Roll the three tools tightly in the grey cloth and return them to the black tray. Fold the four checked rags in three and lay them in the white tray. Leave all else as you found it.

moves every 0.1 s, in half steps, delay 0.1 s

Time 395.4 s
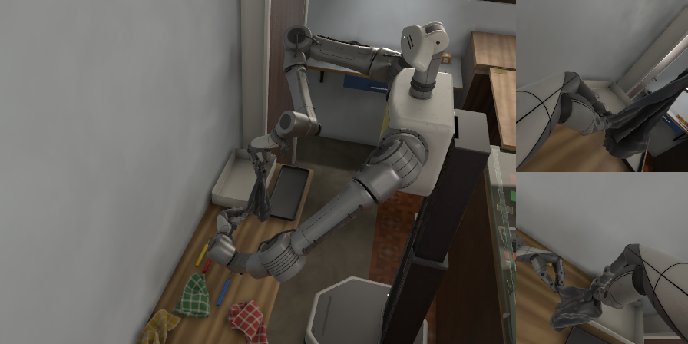C541 R507764559500600500404500528000t518545634i526555636m504548633r489550631e542682635 L493808546569531566569500428000t517457636i526445636m507446637r489449632e522742444

Rt504531484 Lt502483493i497510496m500507496
Rt504531484 Lt503473489i496515494m499510495
Rt504531484 Lt504469487i495517493m499510495
Rt504531484 Lt504470487m499510495
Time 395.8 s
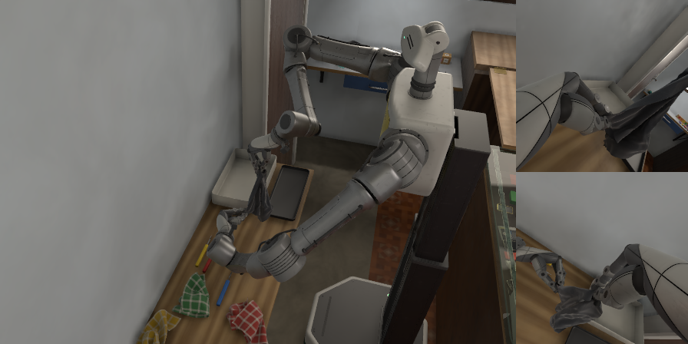C541 R507764559500600500404500528000t518545634i526555636m504548633r489550631e542682635 L493808546569531566569500428000t517456635i527446636m507447636r489449632e522742444

Rt504531484 Lt504471487i494516493
Rt504531484 Lt504471487
Rt504531484 Lt504471487
Rt504531484 Lt504471487i501520492
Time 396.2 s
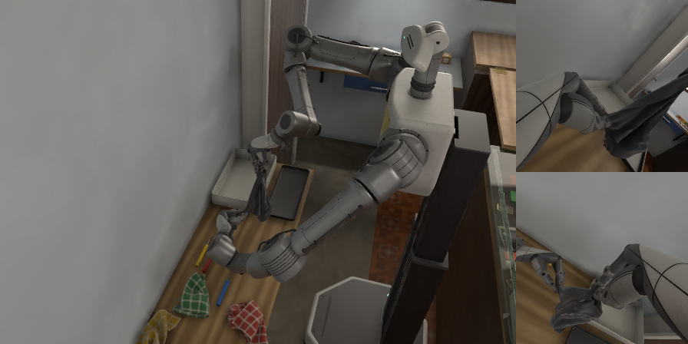C541 R507764559500600500404500528000t518545634i526555636m504548633r489550631e542682635 L492808546569531566569500428000t517456635i519443636m507449636r489449632e522742444

Rt504531484 Lt504471487
Rt504531484 L502492493499498502500t504471487
R503498503t504531484 L505484480497496505500t504471487i495517492
R505498503498500501500t504531484 L506476467494492508500t503471487i494515493
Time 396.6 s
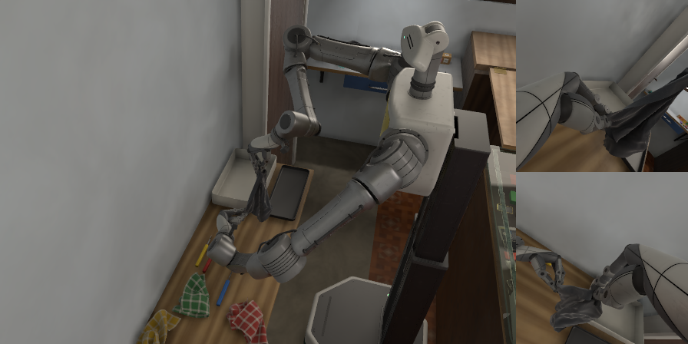C541 R506764560500600500404500528000t518545634i526555636m504548633r489550631e542682635 L493806544567533566570500429000t517455635i526445636m508448636r489449632e523740441

R505498505496500501500t504531484 L506470461490490509500t503471487
R503500505496500501500t504531484 L507464457488488509500t504471487i501520492
R503500505496500501500t504531484 L509460456487488512500t504471487
R503500505496500501500t504531484 L508458459487488512500t504471487
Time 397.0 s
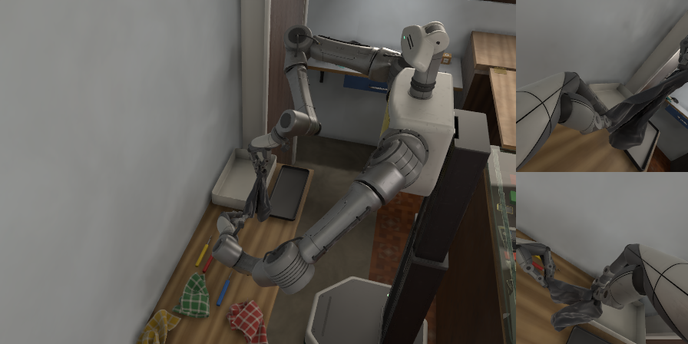C541 R507764560500600498404500528000t518545634i526555636m504548633r489550631e543683637 L493801536560542568575500434000t517456635i523444636m507449635r489449632e526734430

R505500505494500502500t504531484 L506460461487488512500t504471487i496518492
R505500505t504531484 L506460467485488512500t504471488
R503500505497500503500t504531484 L507458473483488513500t504471488
R503500503495500503500t504531484 L506458478483486513500t504471487
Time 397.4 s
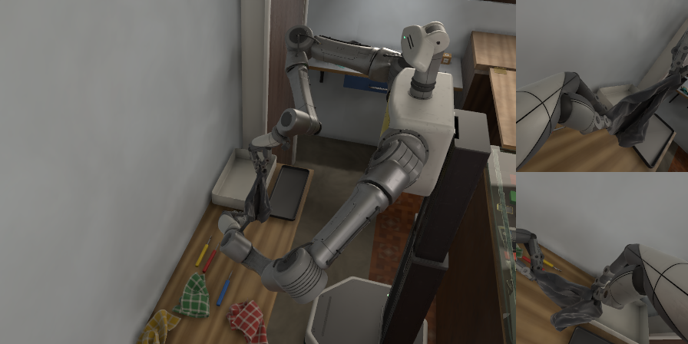C541 R507764561499600495404500528000t518545634i526555636m504548633r489550631e544684640 L493793528548556568581500442000t517456635i522444636m508449636r489449632e531725417

R503500503494500502500t504531484 L507454480479486514500t504471487
R503500503494500502500t504531484 L507452480477486514500t504471487
R503500505494500502500t504531484 L505450480474484513500t504471487
R505500505494500502500t504531484e505500511 L506450482474484513500t504471487
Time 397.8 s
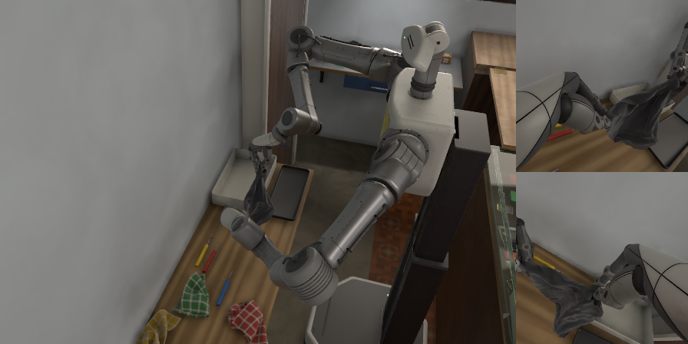C541 R507765561497600491404500528000t518545634i526555636m504548633r489550631e545686642 L493784522534571562588500452000t517456635i522443636m508449636r489449632e536714409

R503500505494500502500t504531484 L506450484474484513500t504471487
R503500503494500502500t504531484 L507454486474486511500t504471487
R503500503494500502500t504531484 L507456488473486509500t504471487
R503498503495500503500t504531484 L506458490475488509500t504471487
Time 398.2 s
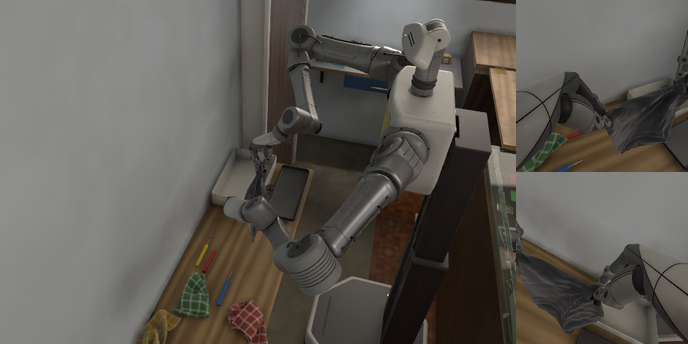C541 R507765561497599487404501528000t518545634i526555636m504548633r489550631e547686644 L493774518520584550593500463000t517456635i522443636m508449636r489449632e535700407

Rt504531484 L504466493479490508500t504470487
R504500501496500501500t504531484 L505472497483492505500t504470487
R502500501t504531484 L503478497486494504500t504470487
Rt504531484 L504486499490496503500t504470487
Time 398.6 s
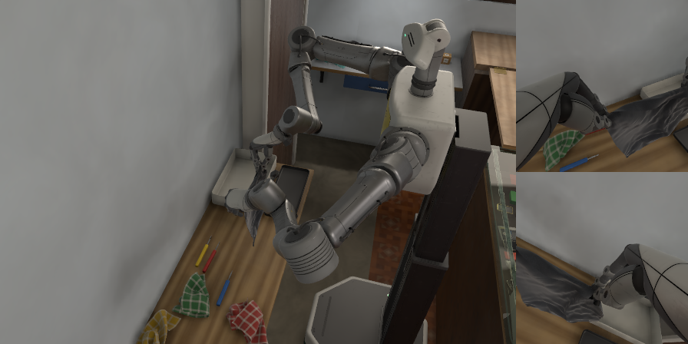C541 R507765561496599484404500528000t518545634i526555636m504548633r489550631e548688646 L494767516512591539595500470000t517456635i522443636m508449636r489449632e533691408

Rt504531484 Lt504470487
Rt504531484 L502496501t504470487
Rt504531484 Lt504470487
Rt504531484 Lt504470487
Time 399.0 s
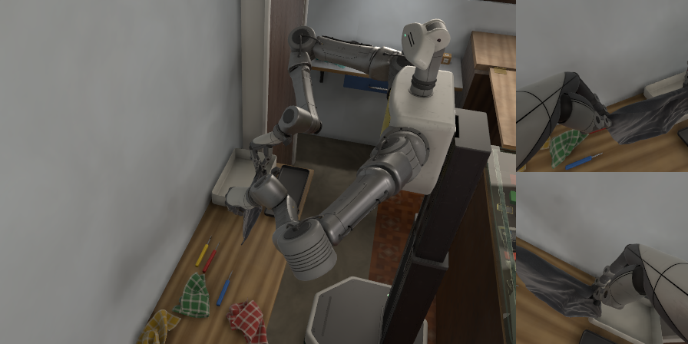C541 R507765561495599484404500528000t518545634i526555636m504548633r489550631e548688646 L493766515511593536596500471000t517456635i522443636m508449636r489449632e532690408

Rt504531484 Lt504470487
Rt504531484 Lt504470487
Rt504531484 Lt504470487
Rt504531484 Lt504470487
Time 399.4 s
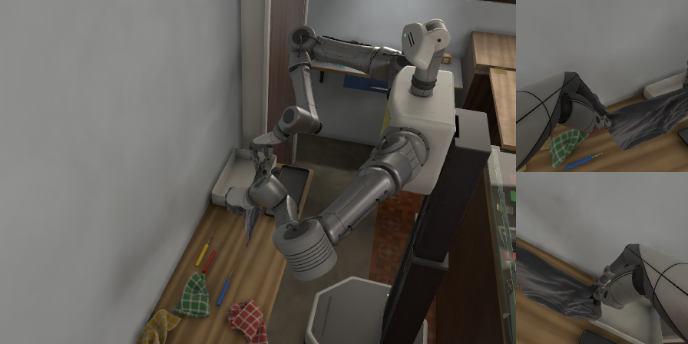C541 R507765561495599484404500528000t518545634i526555636m504548633r489550631e548688646 L493766515511593536596500471000t517456635i522443636m508449636r489449632e532690408

Rt504531484 Lt504470487
Rt504531484 Lt504470487
Rt504531484 Lt504470487
Rt504531484 Lt504470487
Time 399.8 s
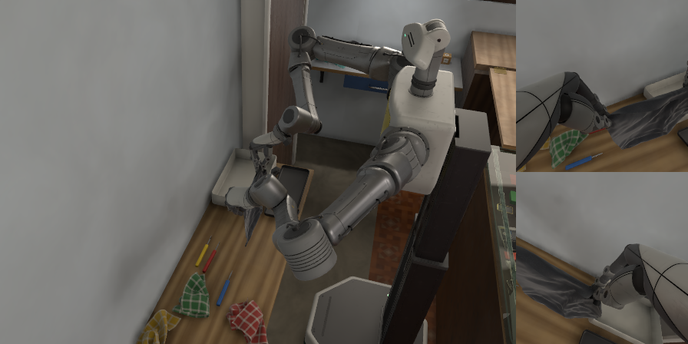C541 R507765561495599484404500528000t518545634i526555636m504548633r489550631e548688646 L493766515511593536596500471000t517456635i522443636m508449636r489449632e532690408

Rt504531484 Lt504470487
Rt504531484 Lt504470487
Rt504531484 Lt504470487
Rt504531484 Lt504470487
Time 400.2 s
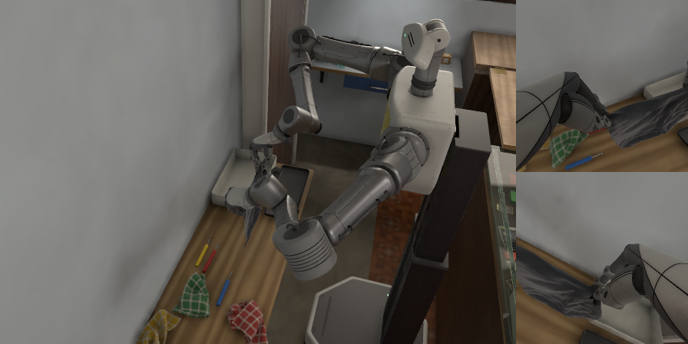C541 R507765561495599484404500528000t518545634i526555636m504548633r489550631e548688646 L493766515511593536596500471000t517456635i522443636m508449636r489449632e532690408

Rt504531484 Lt504470487
Rt504531484 Lt504470487
Rt504531484 Lt504470487
Rt504531484 Lt504470487
Rt504531484 Lt504470487
Rt504531484 Lt504470487
Rt504531484 Lt504470487
Rt504531484 Lt504470487
Rt504531484 Lt504470487
Rt504531484 Lt504470487
Rt504531484 Lt504470487
Rt504531484 Lt504470487
Rt504531484 Lt504470487
Rt504531484 Lt504470487
Rt504531484 Lt504470487
Rt504531484 Lt504470487
Rt504531484 Lt504470487
Rt504531484 Lt504470487
Rt504531484 Lt504470487
Rt504531484 Lt504470487
Rt504531484 Lt504470487
R502498501t504531484 L501500502t504470487
R488502503t504531484 L486502504496500501500t504470487
R471510508t504531484 L471508508494500502500t504470487
R459518509t504531484 L461514510493500504500t504470487
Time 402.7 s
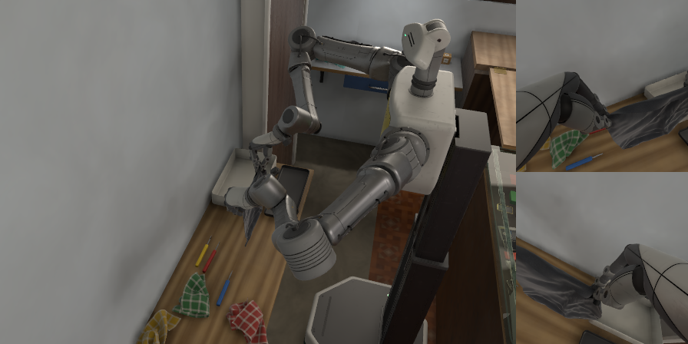C541 R506765561495599484404500528000t518545634i526555636m504548633r489550631e548688646 L492767515511593535596500471000t517456635i522443636m508449636r489449632e531690409

R455522510t504531484e497512495 L455518510491500504500t504470487
R455524510t504531484e496514493 L455520508490500503500t504470487
R457526509t504531484e496516493 L458522505490498503500t504470487
R463528508t504531484e496520491 L462524506491498504500t504470487
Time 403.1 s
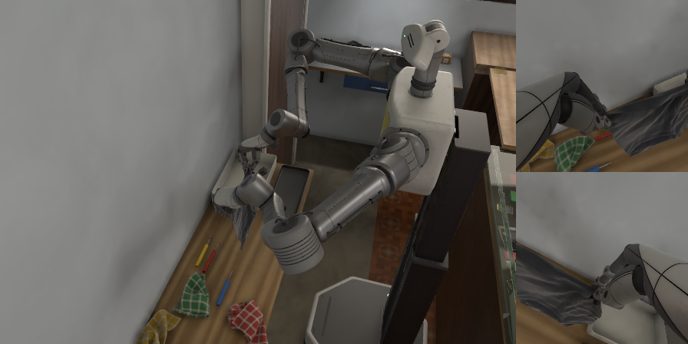C541 R496771563496599484404501528000t518545634i526555636m504548633r489550631e547691645 L482771517509595529596499471000t517456635i522443636m508449636r489449632e526692415

R469530506t504531484e495526489 L467528507493500504500t504470487
R476530504t504531484e495524489 L477528506495500503500t504470487
R486532504t504531484 L486530504t504470487
R502530499499500504500t504531484 L502530499499500502500t504470487
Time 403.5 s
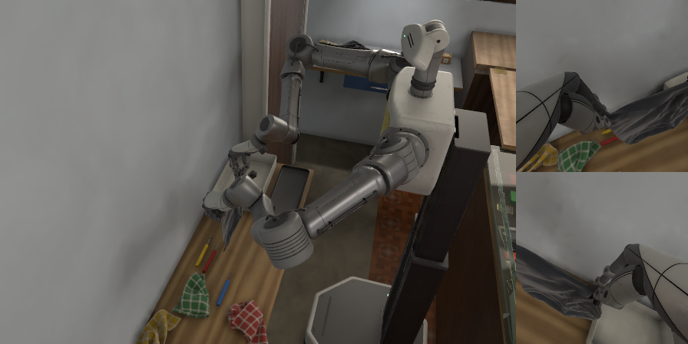C541 R488778564496599484404501528000t518545634i526555636m504548633r489550631e546695643 L474778518507597524596500471000t517456635i522443636m508449636r489449632e521696420

R518532497500500506500t504531484 L515530496499500504500t504470487
R530534494502500508500t504531484 L530532494500500508500t504470487e509532496
R535534493502500508500t504531484 L537534492503500510500t504470487
R537538490502500508500t504531484 L537538492503500510500t504470487
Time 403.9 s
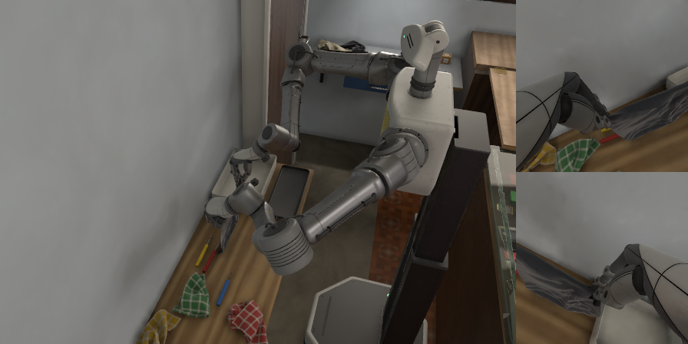C541 R490785564493598484404497528000t518545634i526555636m504548633r489550631e547702642 L476785517504597524596503472000t517456635i522443636m508449636r489449632e522702419

R537540490503500510500t504531484e504542491 L535540491502500508500t504470487
R535538493503500510500t504531484 L537538490504500507500t504470487
R537540492503500510500t504531484 L539538492504500509500t504470487
R541540489503500512500t504531484 L539540492503500512500t504470487
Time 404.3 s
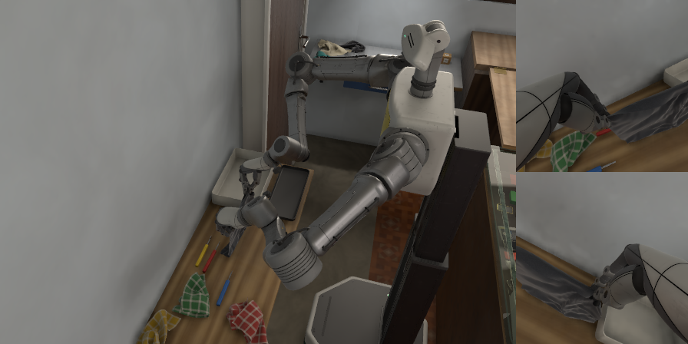C541 R497794562486598486404490528000t518545634i526555636m504548633r489550631e548712641 L483794515498597526595509472000t517456635i522443636m508449636r489449632e528711416

R541540491503500512500t504531484e509548485 L541540491503500512500t504470487
R541538489501500510500t504531484e509544485 L541538489503500512500t504470487
R539538492503500510500t504531484e510546485 L539540492503500510500t504470487e529540492
R539538492503500510500t504531484e512546482 L539538492503500510500t504470487e528538495
